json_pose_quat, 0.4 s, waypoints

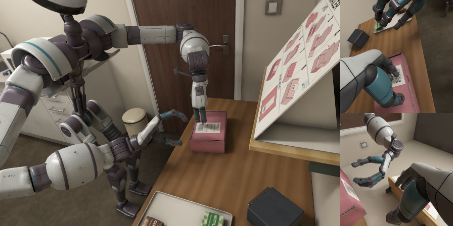R 626 -137 1018, 87 34 -35, 12 55 83, 80, tips 21 8 154, 30 108 155, 6 108 155. L 640 55 968, -12 29 -95, -39 87 31, 50, tips 21 -23 153, 30 -94 155, 6 -93 154. Base. Camera 937 -716 1576, -42 70 -58, 90 40 -16
{"right": {"position": [0.626, -0.137, 1.018], "rotation": [0.426, 0.285, 0.770, 0.379], "gripper": 0.080, "thumb": [0.021, 0.008, 0.154], "index": [0.030, 0.108, 0.155], "middle": [0.006, 0.108, 0.155]}, "left": {"position": [0.640, 0.055, 0.968], "rotation": [0.031, 0.209, -0.965, -0.154], "gripper": 0.050, "thumb": [0.021, -0.023, 0.153], "index": [0.030, -0.094, 0.155], "middle": [0.006, -0.093, 0.154]}, "base": [0.000, 0.000, 0.000]}

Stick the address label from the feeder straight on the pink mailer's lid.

{"right": {"position": [0.625, -0.136, 1.018], "rotation": [0.426, 0.285, 0.770, 0.378], "gripper": 0.079, "index": [0.030, 0.107, 0.155], "middle": [0.006, 0.109, 0.155]}, "left": {"position": [0.626, 0.133, 1.005], "rotation": [0.032, 0.209, -0.965, -0.155], "gripper": 0.082, "thumb": [0.021, -0.006, 0.153], "index": [0.030, -0.111, 0.155], "middle": [0.006, -0.111, 0.154]}}
